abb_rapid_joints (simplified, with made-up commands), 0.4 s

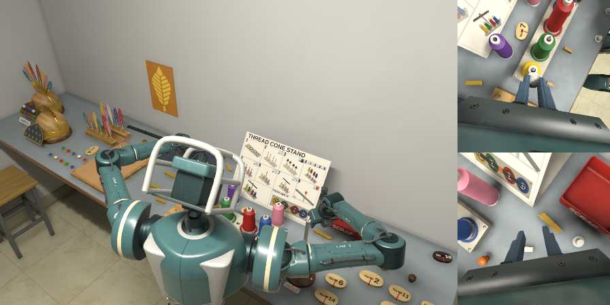R joints 109 75 -122 112 -94 52 8, 464 -333 99, 35 19 -92, 48 -88 0, 34. L joints 103 44 -104 90 -60 70 -56, 502 150 186, -4 -43 -90, -100 9 0, 16. Torso joints 410. Base. Camera -644 -302 1204, 78 23 -58, 27 -96 -2
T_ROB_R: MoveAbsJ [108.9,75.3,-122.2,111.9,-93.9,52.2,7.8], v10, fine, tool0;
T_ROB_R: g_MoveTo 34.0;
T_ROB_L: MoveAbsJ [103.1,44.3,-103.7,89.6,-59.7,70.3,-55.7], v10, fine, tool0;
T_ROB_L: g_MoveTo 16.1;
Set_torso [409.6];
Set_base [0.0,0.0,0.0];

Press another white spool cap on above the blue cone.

T_ROB_R: MoveAbsJ [102.9,82.1,-121.0,97.5,-81.8,48.6,-21.6], v300, fine, tool0;
T_ROB_L: MoveAbsJ [102.8,44.3,-103.7,88.9,-59.9,70.5,-56.3], v20, fine, tool0;
T_ROB_L: g_MoveTo 0.0;
